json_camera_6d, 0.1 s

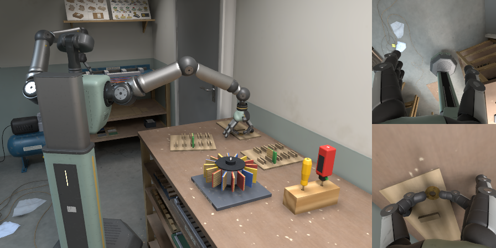R 310 58 1718, 0 94 35, -100 3 -8, 23, tips 0 -24 129, 23 87 141, 0 17 131, -23 89 140. L -720 -344 2083, 1 93 36, 99 3 -11, 126, tips 0 76 145, 23 -74 147, 0 -74 147, -23 -74 147. Base. Camera 678, -1 -94 -35
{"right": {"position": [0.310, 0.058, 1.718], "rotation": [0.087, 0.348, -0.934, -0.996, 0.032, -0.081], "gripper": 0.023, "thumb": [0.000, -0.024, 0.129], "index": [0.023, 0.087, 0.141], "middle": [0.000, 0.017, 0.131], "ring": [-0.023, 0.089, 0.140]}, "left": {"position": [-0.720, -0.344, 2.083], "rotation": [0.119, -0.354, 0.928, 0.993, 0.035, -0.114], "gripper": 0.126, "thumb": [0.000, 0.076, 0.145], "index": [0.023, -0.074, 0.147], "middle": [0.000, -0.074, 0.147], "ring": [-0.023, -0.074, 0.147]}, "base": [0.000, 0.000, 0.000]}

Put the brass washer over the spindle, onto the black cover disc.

{"right": {"position": [0.310, 0.049, 1.715], "rotation": [0.087, 0.347, -0.934, -0.996, 0.033, -0.081], "gripper": 0.008, "thumb": [0.000, -0.020, 0.128], "index": [0.023, 0.085, 0.142], "middle": [0.000, 0.012, 0.128], "ring": [-0.023, 0.089, 0.140]}, "left": {"position": [-0.720, -0.344, 2.083], "rotation": [0.119, -0.354, 0.928, 0.993, 0.035, -0.114], "gripper": 0.126, "thumb": [0.000, 0.076, 0.145], "index": [0.023, -0.074, 0.147], "middle": [0.000, -0.074, 0.147], "ring": [-0.023, -0.074, 0.147]}, "base": [0.000, 0.000, 0.001]}
